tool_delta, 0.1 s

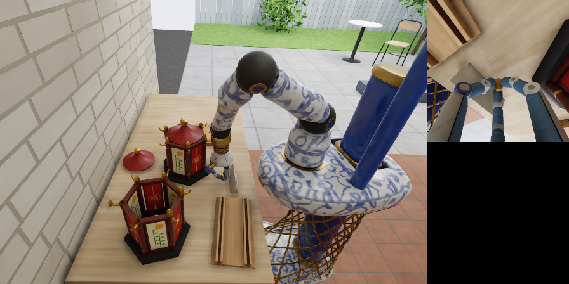R 72 724 732, 10 99 5, -43 0 90, 12, tips 0 -13 146, 13 7 146, -12 7 146. Base. Camera 765, 3 60 80, 100 -4 0

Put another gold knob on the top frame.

R500500499500500500488t500508496i490495495m511494494 B500500500
